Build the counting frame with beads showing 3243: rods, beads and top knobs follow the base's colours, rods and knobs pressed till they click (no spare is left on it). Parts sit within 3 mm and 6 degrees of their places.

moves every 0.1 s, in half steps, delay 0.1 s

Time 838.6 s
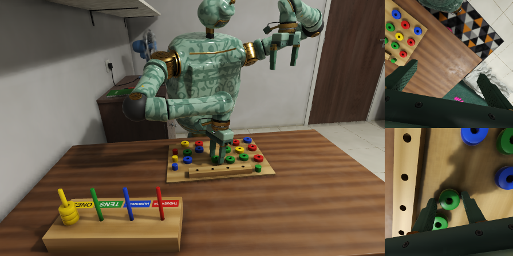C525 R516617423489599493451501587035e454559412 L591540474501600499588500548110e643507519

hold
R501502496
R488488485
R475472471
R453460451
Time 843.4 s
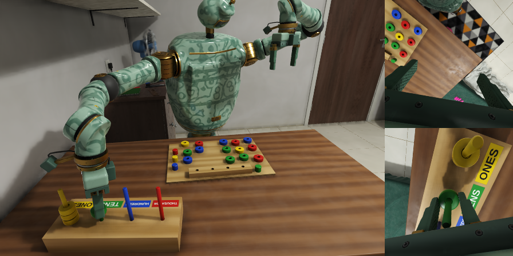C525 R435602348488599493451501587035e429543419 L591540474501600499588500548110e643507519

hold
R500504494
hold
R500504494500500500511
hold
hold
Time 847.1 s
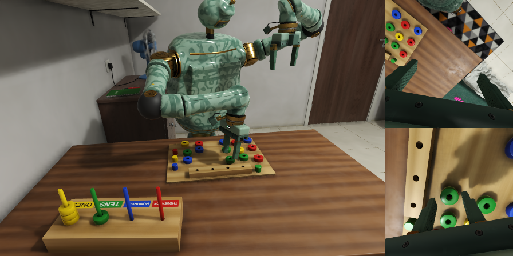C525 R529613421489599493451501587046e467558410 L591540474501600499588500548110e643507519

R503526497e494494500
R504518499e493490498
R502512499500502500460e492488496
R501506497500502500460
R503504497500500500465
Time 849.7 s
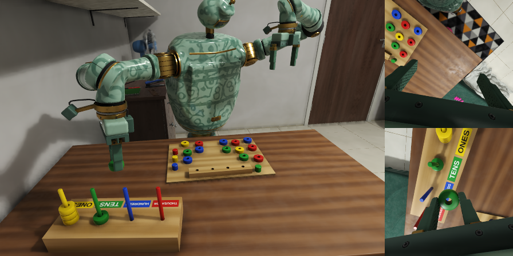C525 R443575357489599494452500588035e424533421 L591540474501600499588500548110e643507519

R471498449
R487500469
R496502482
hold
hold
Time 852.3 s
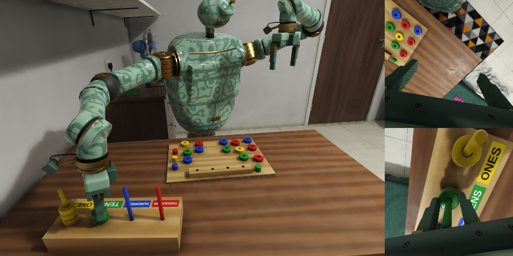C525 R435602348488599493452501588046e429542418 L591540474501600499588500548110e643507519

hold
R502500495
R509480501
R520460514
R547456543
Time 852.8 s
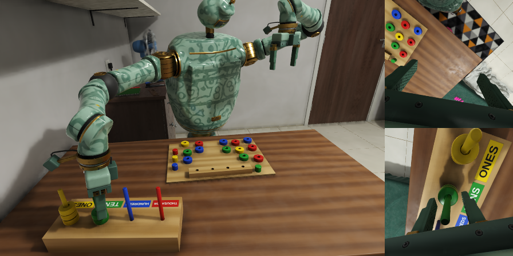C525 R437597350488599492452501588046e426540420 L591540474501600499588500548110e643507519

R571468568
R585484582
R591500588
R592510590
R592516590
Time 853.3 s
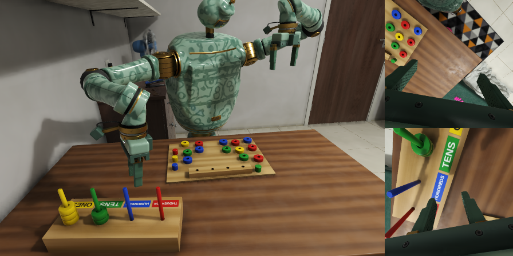C525 R462593375488599491452502588046e419539425 L591540474501600499588500548110e643507519

R592520590
R594524590e500496500
R594526590
R594528590
R594528590
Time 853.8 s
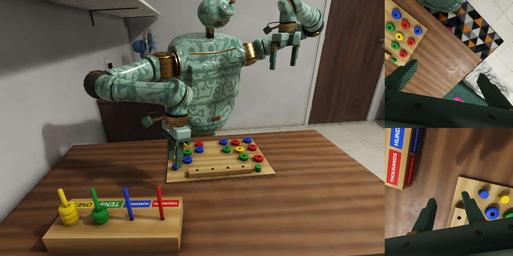C525 R485599397489599491452502588046e425542420 L591540474501600499588500548110e643507519

R594528590503500501500
R593530588
R593530588
R591530588
R591528588e596526478
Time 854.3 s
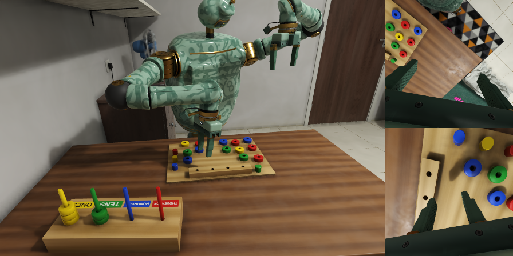C525 R510606421488599492452502588046e448550411 L591540474501600499588500548110e643507519

R588524585e601524485
R580520575e598524495
R561516557e577518500
R541512536e549510501
R521508518e523502500
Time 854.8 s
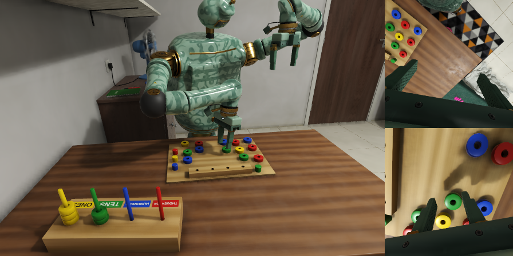C525 R528610439488599492452502588046e471556410 L591540474501600499588500548110e643507519

R508504504502500499500
hold
hold
hold
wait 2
R504502501
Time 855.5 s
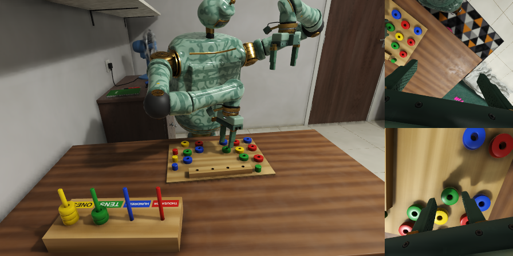C525 R528610440489599492452501588046e472557410 L591540474501600499588500548110e643507519

hold
hold
R501504497
hold
R501512497
R504524499
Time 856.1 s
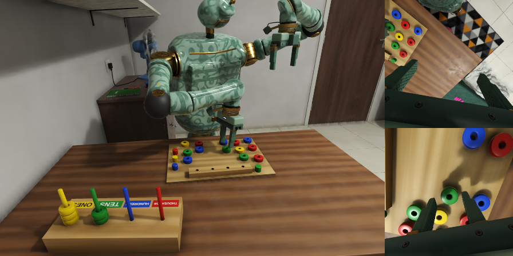C525 R529611440488599492452501588046e472557410 L591540474501600499588500548110e643507519

R506532498
R504530499
R502522499
R502514499
R503508497500500500460
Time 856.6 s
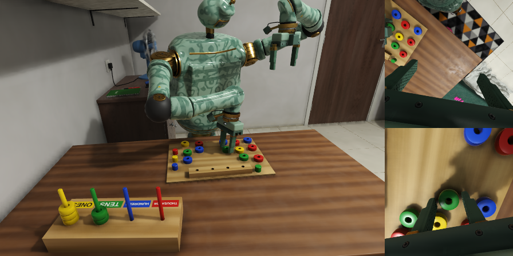C525 R529617440488599492452501588046e472561411 L591540474501600499588500548110e643507519

R503504497500500500460
R504504499500500500462
hold
R492500488
R474496469
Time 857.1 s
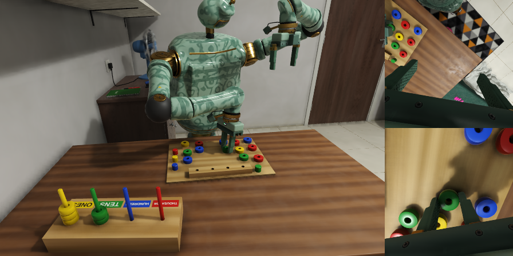C525 R528617439488599492452501588035e471560411 L591540474501600499588500548110e643507519

R454488449
R435480430
R424472417
R417466411
R417464411
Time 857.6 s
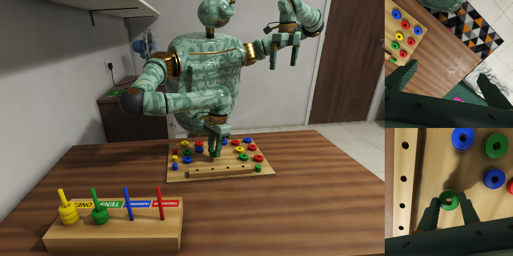C525 R510610421489599493452501588035e447552412 L591540474501600499588500548110e643507519

R419462410
R420460412
R420458412
R420458412
R419456410
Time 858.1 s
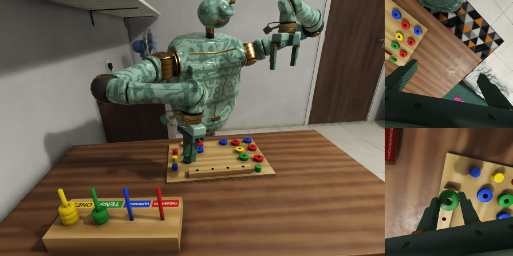C525 R487598398489599493452501588035e427542419 L591540474501600499588500548110e643507519

R417456411
R418456413498500501500
R419456410
R419456410
R421458409
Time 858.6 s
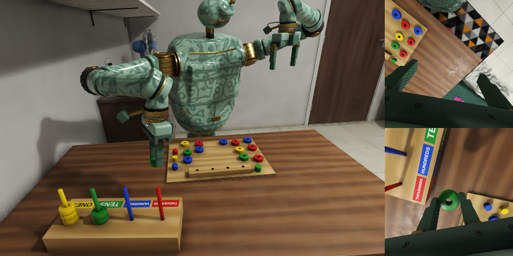C525 R461583373489599493452501588035e420536424 L591540474501600499588500548110e643507519

R418458408
R421462411498500501500
R425468414
R440478428
R460492448
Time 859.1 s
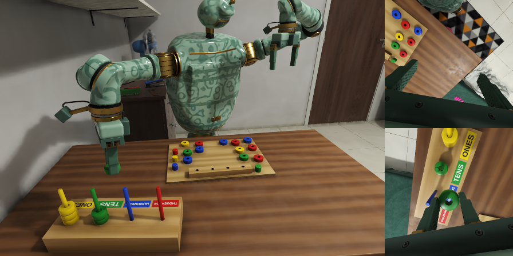C525 R441574353489599493452501588035e425533420 L591540474501600499588500548110e643507519

R478502468
R491504480
hold
hold
R502502493
hold
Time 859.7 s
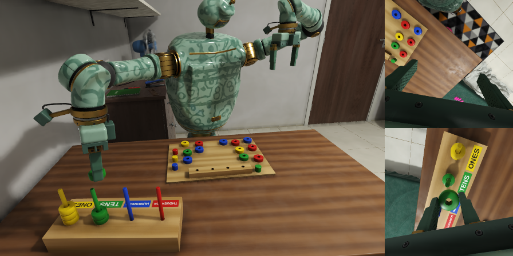C525 R439575351488599492452501588035e427532419 L591540474501600499588500548110e643507519

hold
hold
hold
R499502492
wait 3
R486514486
R473524478
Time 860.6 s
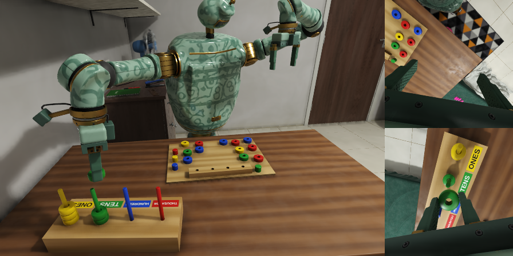C525 R438575350488599492452501588035e428533419 L591540474501600499588500548110e643507519

R479526482
R492524490
R500522494
R500522494
R500524494
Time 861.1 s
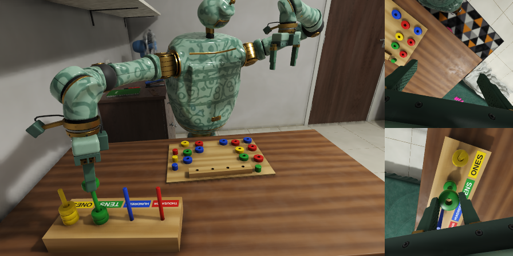C525 R435581349488599492452501588035e428535418 L591540474501600499588500548110e643507519

R500528494
R502536493e466500523
R502542493
R500550494
R500552494
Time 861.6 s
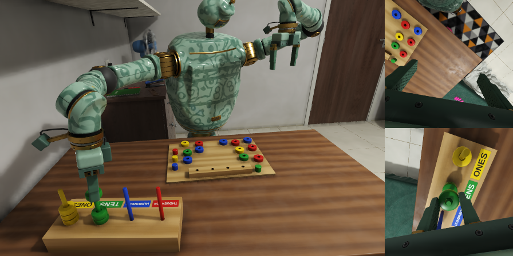C525 R435591349488599492452501588035e428538419 L591540474501600499588500548110e643507519

R500544494
R502534493
R500520494
hold
hold
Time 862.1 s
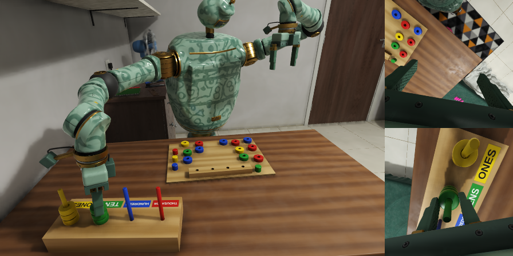C525 R435598349488599492452501588035e428541419 L591540474501600499588500548110e643507519

hold
hold
hold
R499504492
hold
hold
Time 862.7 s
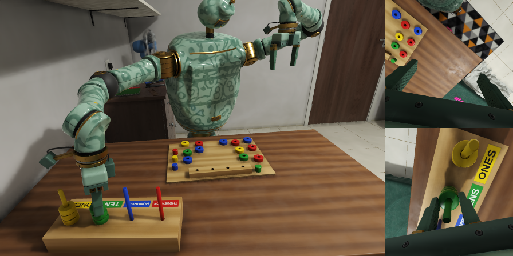C525 R435598348488599492452501588035e428541419 L591540474501600499588500548110e643507519

R500504494500500500510
hold
hold
hold
R502500493
R506482500
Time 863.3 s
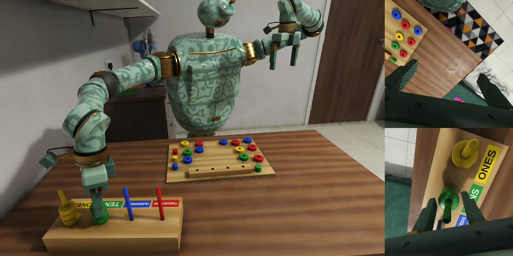C525 R435598348488599492452501588045e428541419 L591540474501600499588500548110e643507519

R515466512
R536470540
R558484566502498499500
R572498583
R580508586502498499500
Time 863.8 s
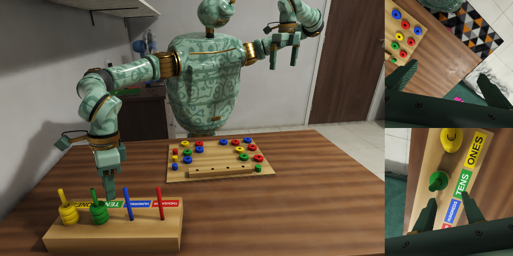C525 R447591362488599492451501587045e419538425 L591540474501600499588500548110e643507519

R584514587502496499500
R586518586
R587522583502496499500
R589524583502496499500
R592524580502496499500e503498497
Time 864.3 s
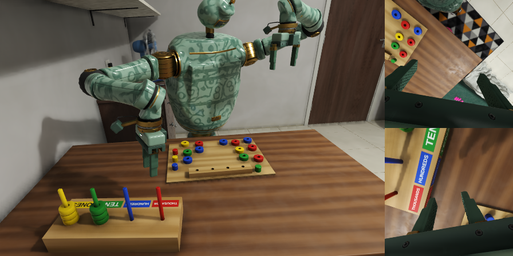C525 R470596386489599491448502586045e418540425 L591540474501600499588500548110e643507519

R593524577504494499500e520496484
R597526576504494499500e531506478
R598528573502496499500e541512473
R601526570502496499500e559516468
R602526565502494499500e569516467
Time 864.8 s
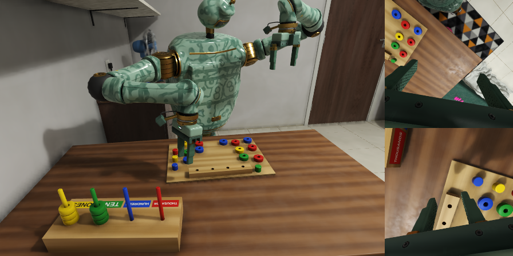C525 R496602406489599491444501583045e433544416 L591540474501600499588500548110e643507519

R604526560502494499500e587520469
R607526555
R611524549502498499500
R613524542502496499500
R610520533
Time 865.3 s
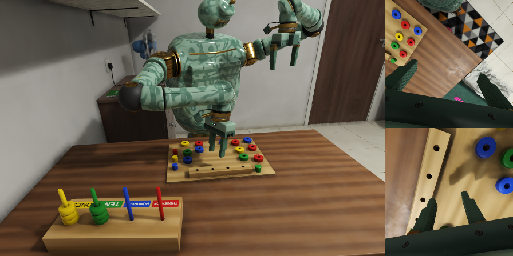C525 R522607419489599491442501581045e463551409 L591540474501600499588500548110e643507519

R599518522
R576514511
R552510503
R527506499
hold
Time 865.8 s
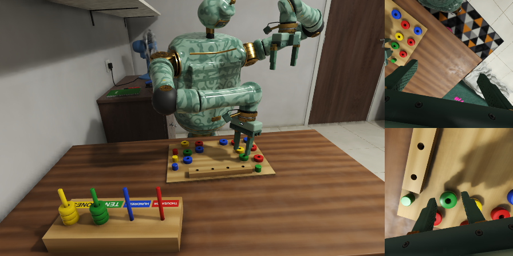C525 R542610424489599491441501581045e480554410 L591540474501600499588500548110e643507519

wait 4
R504502499
hold
hold
hold
R502518495
